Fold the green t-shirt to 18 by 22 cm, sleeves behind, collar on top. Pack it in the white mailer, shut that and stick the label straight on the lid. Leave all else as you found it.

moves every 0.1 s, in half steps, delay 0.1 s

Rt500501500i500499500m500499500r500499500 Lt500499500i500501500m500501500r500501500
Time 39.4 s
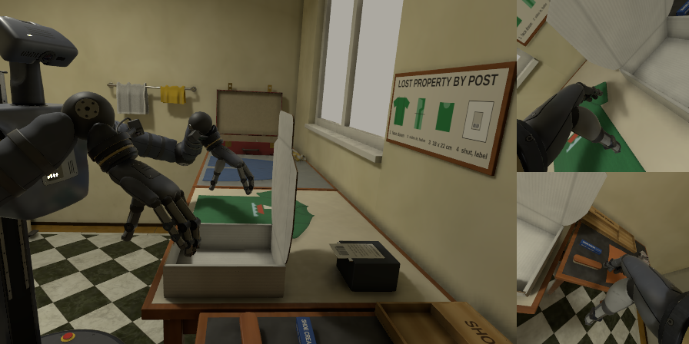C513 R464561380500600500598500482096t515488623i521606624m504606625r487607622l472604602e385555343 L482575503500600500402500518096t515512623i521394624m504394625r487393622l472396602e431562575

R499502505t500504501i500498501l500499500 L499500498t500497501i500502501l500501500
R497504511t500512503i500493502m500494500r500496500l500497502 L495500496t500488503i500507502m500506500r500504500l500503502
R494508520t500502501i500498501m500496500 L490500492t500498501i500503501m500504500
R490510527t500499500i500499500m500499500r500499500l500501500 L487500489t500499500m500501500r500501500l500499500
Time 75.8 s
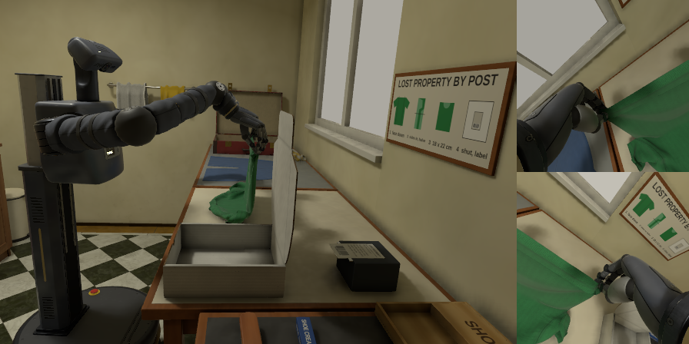C513 R501547524515599501599485507000t514550620i526555625m503557625r488550622l473552609e429523453 L496547598516599501402516493000t514454621i517440625m504443624r487447621l472445609e418521661

R524528502500500504500 L524528502499500503500
R523526500 L522526501499500503500
R520524502 L520522502501500502500
R515516502 L515516502501500502500
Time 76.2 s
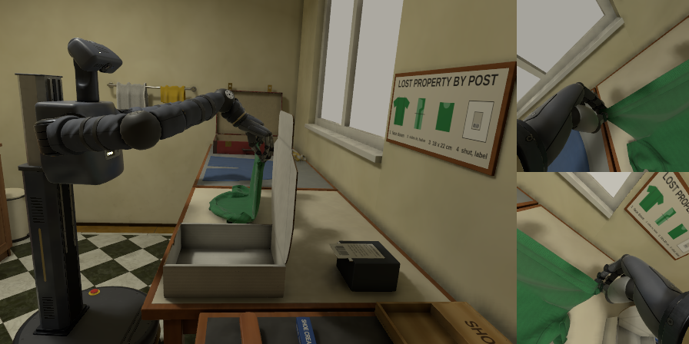C513 R507554524513599501599487508000t514550620i526555625m503557625r488550622l473552609e432527456 L501554598513599501401513493000t514454621i517440625m504443624r487447621l472445609e421524658

R510510501500502500500 L510510501
R504506500 L504504500
R500502500500500500500 Le498494501
hold
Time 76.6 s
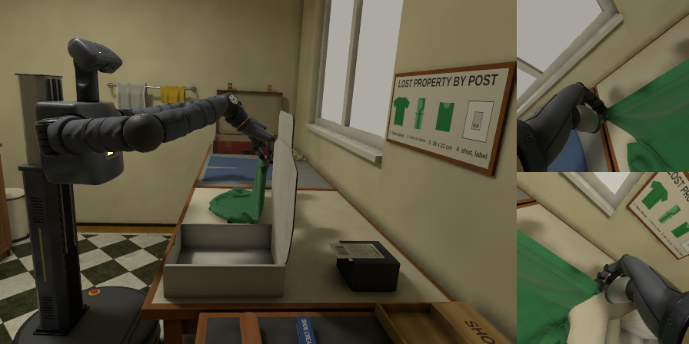C513 R509556525513599501599487507000t514550620i526555625m503557625r488550622l473552609e432528457 L503556599513599501401513493000t514454621i517440625m504443624r487447621l472445609e421525658

hold
hold
hold
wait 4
R497498499 L497500499 B501500500
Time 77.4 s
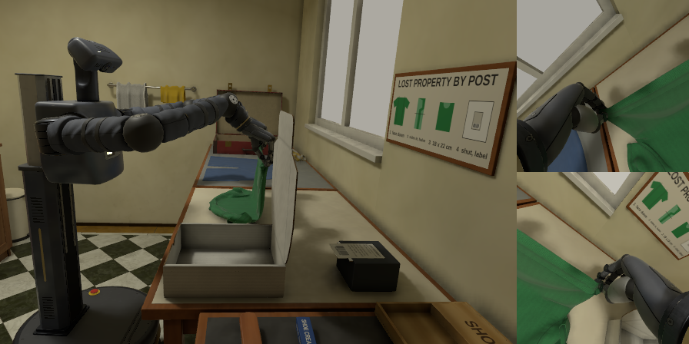C513 R509556525513599501599487507000t514550620i526555625m503557625r488550622l473552609e432528457 L503556599513599501401513493000t514454621i517440625m504443624r487447621l472445609e421524658

R495498499 L493500500 B503500500
R490500499 L491500501 B504500500
R488502500 L491500501 B506500500
R486500499 L486498499 B507500500
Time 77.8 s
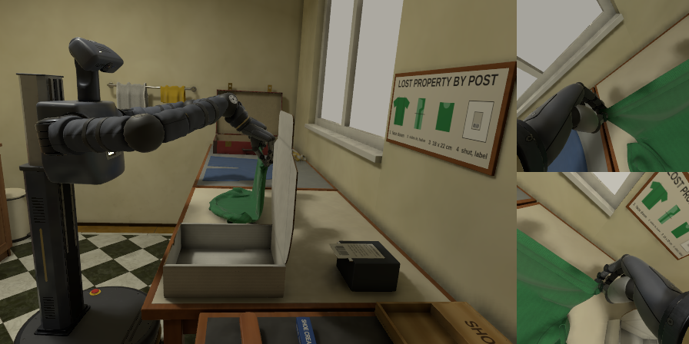C513 R508556525513599501599487507000t514550620i526555625m503557625r488550622l473552609e433528456 L503556599513599501401513493000t514454621i517440625m504443624r487447621l472445609e422524659

R484498500 L483498499 B509500500
R479500501 L479500501 B510500500
R478500499 L477500500 B511500500
R477500500499500503500 L477500500 B512500500
